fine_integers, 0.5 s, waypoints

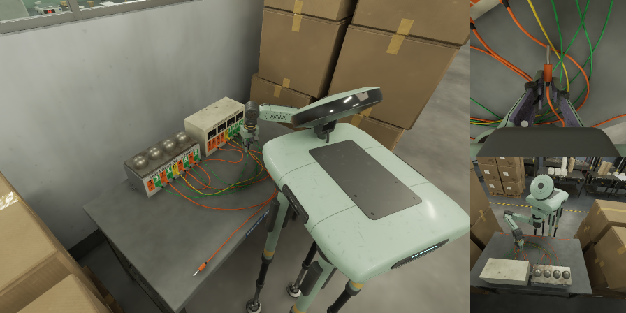R 613 39 90, 10 -1 -99, 5 -100 1, 13. Base. Camera -331 499 952, 69 -28 -67, -36 -93 3
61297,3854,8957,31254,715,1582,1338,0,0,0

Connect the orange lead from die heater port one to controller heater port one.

63829,17497,7465,30811,6910,1642,15,-7,-5,0
